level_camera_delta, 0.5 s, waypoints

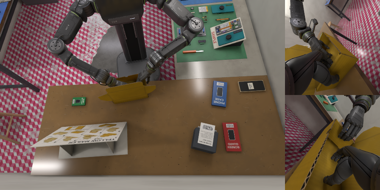R -232 1074 470, 1 98 -18, 100 -2 -5, 53, tips 10 7 105, 17 71 105, 3 73 105, -11 74 102, -23 76 91. L -96 1036 505, 8 94 -34, 99 -2 16, 28, tips 13 -23 104, 17 -64 105, 3 -63 105, -10 -70 103, -23 -71 92. Base. Camera 1089, -10 92 38, 99 11 0

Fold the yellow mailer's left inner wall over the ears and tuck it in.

R499508500501500501502t503500500i501503500m500499500r500500500l500500500 L504515500502500491498t500498501i501501500m500500501r500512500l500508500 B500500500
